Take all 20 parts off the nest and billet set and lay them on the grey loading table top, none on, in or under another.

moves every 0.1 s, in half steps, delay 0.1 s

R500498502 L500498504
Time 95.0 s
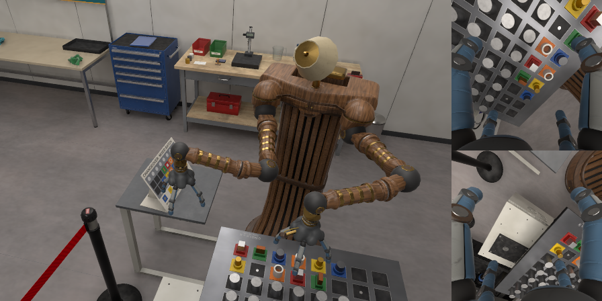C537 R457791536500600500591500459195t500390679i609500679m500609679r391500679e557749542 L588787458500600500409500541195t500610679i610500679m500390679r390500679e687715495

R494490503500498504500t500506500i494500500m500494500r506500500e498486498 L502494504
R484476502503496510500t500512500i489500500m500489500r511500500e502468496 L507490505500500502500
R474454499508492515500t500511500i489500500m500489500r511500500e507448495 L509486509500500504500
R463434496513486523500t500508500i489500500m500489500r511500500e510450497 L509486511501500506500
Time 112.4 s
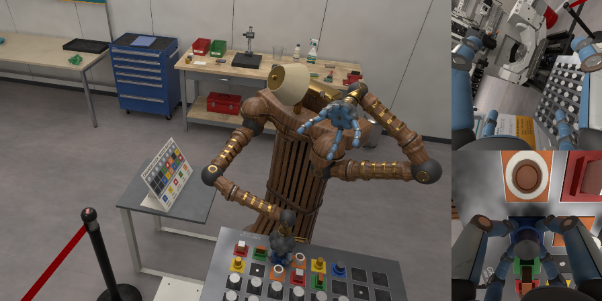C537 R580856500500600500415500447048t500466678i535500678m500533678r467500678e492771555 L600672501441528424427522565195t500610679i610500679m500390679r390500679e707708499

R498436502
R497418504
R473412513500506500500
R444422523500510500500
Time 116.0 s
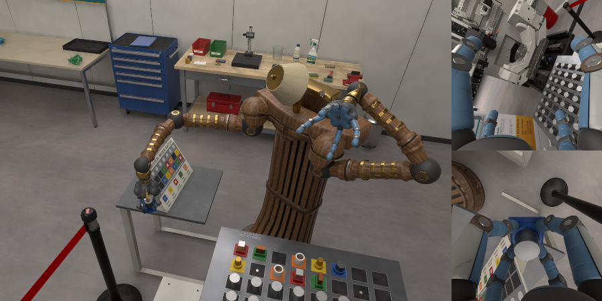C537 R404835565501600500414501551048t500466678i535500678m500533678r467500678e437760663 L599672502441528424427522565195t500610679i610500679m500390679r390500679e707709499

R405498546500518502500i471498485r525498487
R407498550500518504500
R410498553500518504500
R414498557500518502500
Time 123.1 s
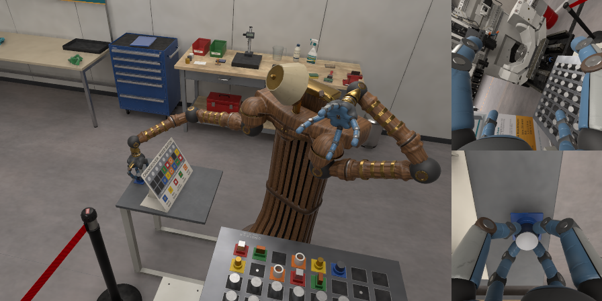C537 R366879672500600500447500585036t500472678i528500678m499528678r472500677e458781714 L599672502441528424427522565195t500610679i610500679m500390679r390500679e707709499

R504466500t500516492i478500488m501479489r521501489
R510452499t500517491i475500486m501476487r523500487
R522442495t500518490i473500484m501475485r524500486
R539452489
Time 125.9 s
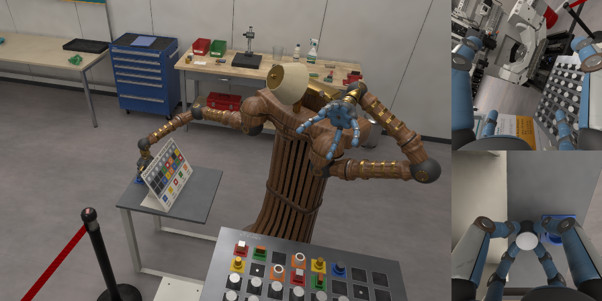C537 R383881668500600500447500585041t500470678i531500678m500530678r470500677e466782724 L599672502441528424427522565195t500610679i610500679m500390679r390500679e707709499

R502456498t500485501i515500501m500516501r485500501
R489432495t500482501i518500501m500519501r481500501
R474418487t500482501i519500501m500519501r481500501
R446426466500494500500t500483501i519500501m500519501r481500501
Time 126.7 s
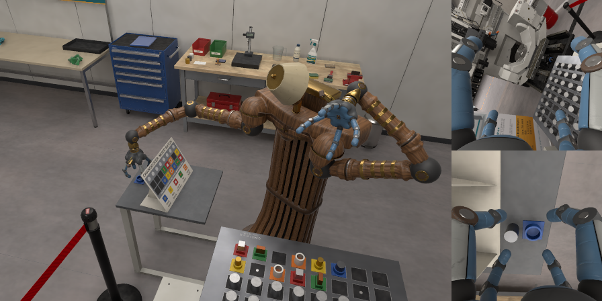C537 R368859655500600500441501581105t500438679i562500679m500562679r438500679e454770711 L599672502442528424427522565195t500610679i610500679m500390679r390500679e707709499

R464456388500486502500
R468456387500486502500
R470456385500486502500
R480460384500486502500
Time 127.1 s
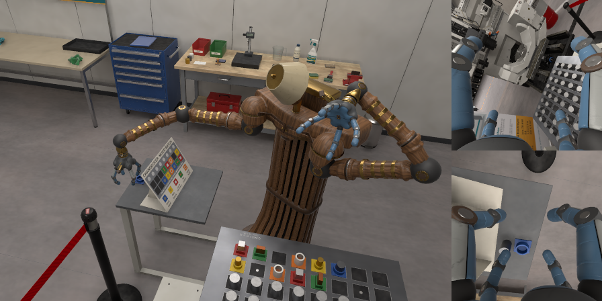C537 R358849630501600500433501574107t500437679i563500679m500563679r438500679e443767689 L599672502441528424427522565195t500610679i610500679m500390679r390500679e708708499

R496460382500484502500
R520462385500484502500
R545466388500486502500
R566472397500486502500
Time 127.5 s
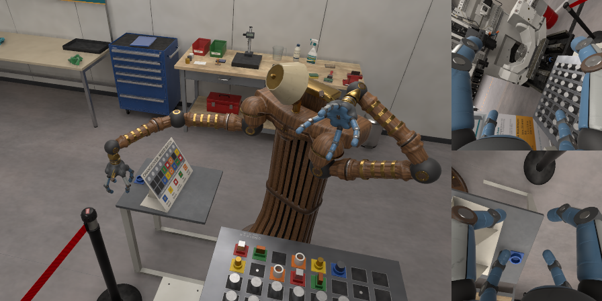C537 R357841605501600500424500565107t500437679i563500679m500563679r438500679e438763670 L599672502442528424427522565195t500610679i610500679m500390679r390500679e708708499

R581476407500486500500
R595482418498486500500
R602486427498486500500
R607490437500486498500
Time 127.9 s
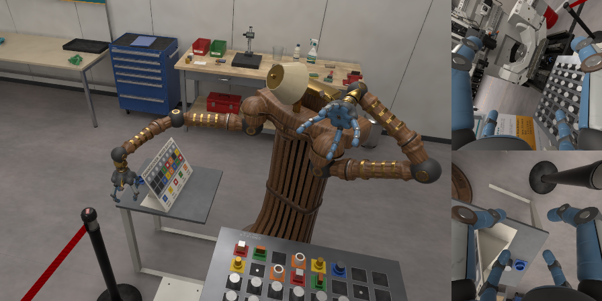C537 R374836583499600500418499557107t500437679i563500679m500563679r438500679e437759666 L599672502442528424427522564195t500610679i610500679m500390679r390500679e708708499

R612492440500484496500e499506492
R616494446500484498500
R617496450500486498500
R617494452498486498500
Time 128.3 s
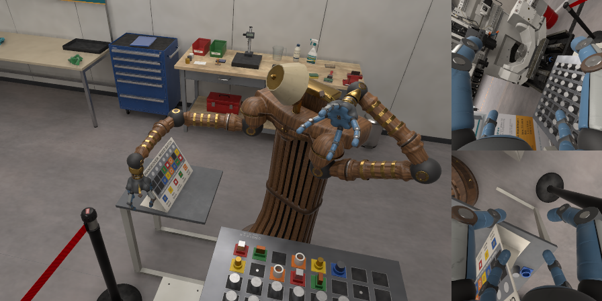C537 R398835570499600501412499547107t500437679i563500679m500563679r437500679e437758666 L599672502442528424427522565195t500610679i610500679m500390679r390500679e708709499

R619496453498486496500
R619496453500486496500
R619496453500484498500
R619498453500484498500
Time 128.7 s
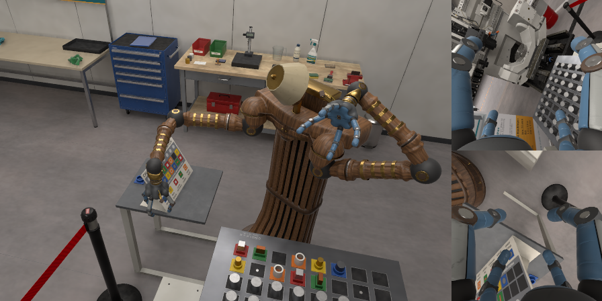C537 R424834559499600500407499538107t500437679i563500679m500563679r437500679e437757663 L600672502441528424427522565195t500610679i610500679m500390679r390500679e707709499

R619498453500486498500
R619496453500486498500e498506438
R617496454500486498500e500510434
R617498454500486498500
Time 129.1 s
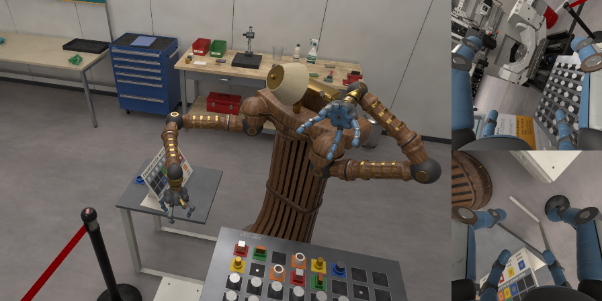C537 R450834549499600500404499527107t500437679i563500679m500563679r437500679e437757652 L600672502442528424427522565195t500610679i610500679m500390679r390500679e707709499

R617496454500484498500
R617496454500484498500
R617496454500486498500
R619498453500486498500
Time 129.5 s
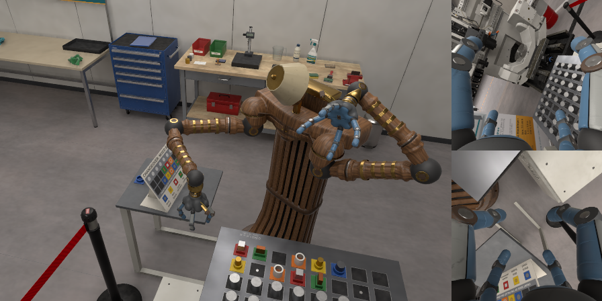C537 R475833538499600500401499516107t500437679i563500679m500563679r437500679e438757635 L600672502442528424427522564195t500610679i610500679m500390679r390500679e707709499

R617498455500486498500
R617496455500484498500e530510402
R617496455498484498500
R616496456498486498500
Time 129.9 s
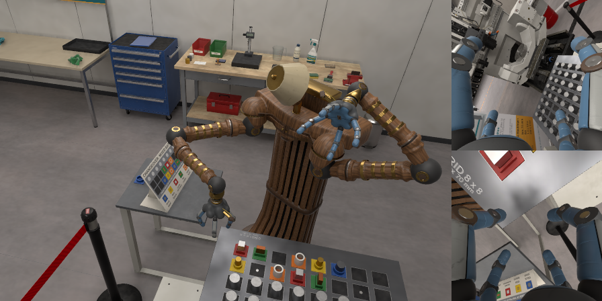C537 R501833527499600501400499505107t500437679i563500679m500563679r437500679e443757613 L600672501442528424427522564195t500610679i610500679m500390679r390500679e707709499

R616496456500486498500
R617498455500486498500
R616498456498486500500
R610500456498486500500
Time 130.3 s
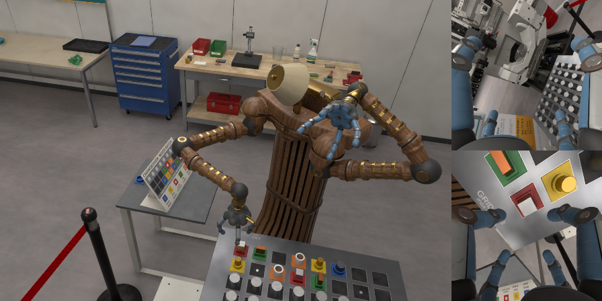C537 R527833517500600501400500494107t500437679i563500679m500563679r437500679e455757591 L600672501442528424427522564195t500610679i610500679m500390679r390500679e707708499

R604506459498488498500
R589514467e557522435
R568522476
R543528487
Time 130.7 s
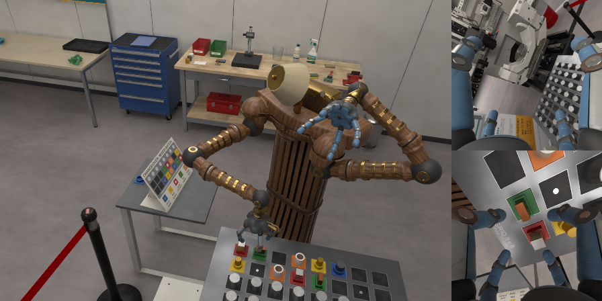C537 R550834507500600501401500486107t500437679i563500679m500563679r437500679e469758573 L600672501442528424427522564195t500610679i610500679m500390679r390500679e707708499

R521528493
R508516499
hold
hold
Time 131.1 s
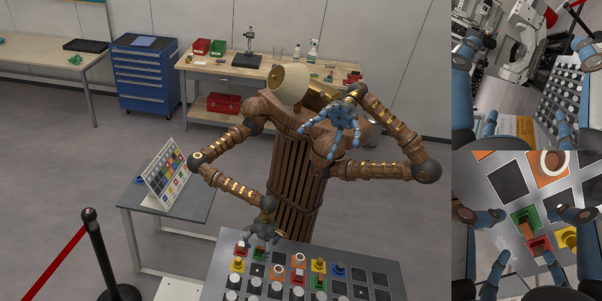C537 R556840505500600500401500486107t500437679i563500679m500563679r437500679e474762568 L600672502441528424427522565195t500610679i610500679m500390679r390500679e707708499

hold
hold
hold
R498500504
hold
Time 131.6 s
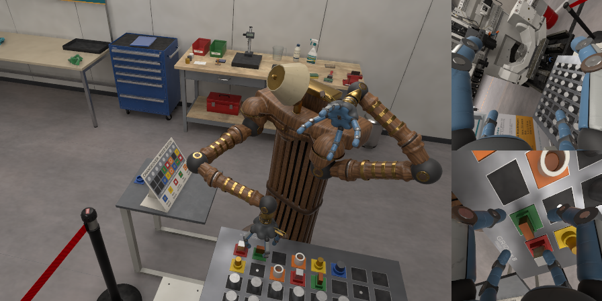C537 R556840505500600500401500486107t500437679i563500679m500563679r437500679e473762568 L600672501441528424427522565195t500610679i610500679m500390679r390500679e707708499

R498498504
R498498504
hold
hold
R500520504t500505500i495500500m500494499r505500500
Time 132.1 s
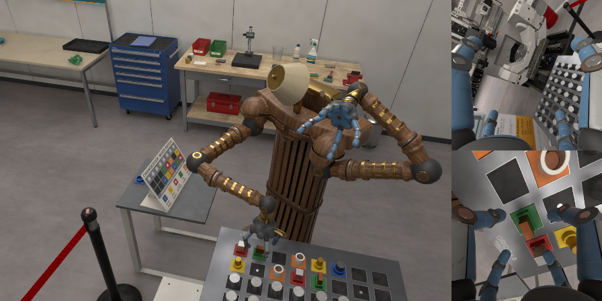C537 R556840505500600500401500486107t500437679i563500679m500563679r437500679e473762569 L600672502441528424427522565195t500610679i610500679m500390679r390500679e707708499

R500542504t500511500i489500500m500488499r511500500
R500552502t500512500i488500500m500488500r512500500
R500554502t500512500i488500500m500488500r512500500
R500546502t500512500i488500500m500488500r512500500
